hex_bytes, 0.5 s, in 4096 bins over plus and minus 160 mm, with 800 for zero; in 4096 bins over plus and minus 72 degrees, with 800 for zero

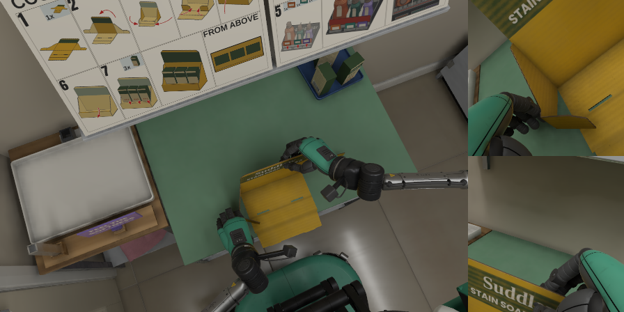R 132 971 245, -53 84 -5, -41 -20 89, 0, tips 16 42 123, 22 53 125, 6 51 124, -12 48 121, -27 49 109. L 17 1102 84, 0 100 2, 34 2 -94, 80, tips 15 0 124, 21 -95 125, 4 -95 125, -12 -95 121, -28 -95 107. Base. Camera 1134, 0 97 26, 100 0 0

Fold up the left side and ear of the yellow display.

800800800800800800FFF800800800800800800800800800800800800800800800B337328138C97FE8032B3800800800800800800800800800800800800800800800800800800
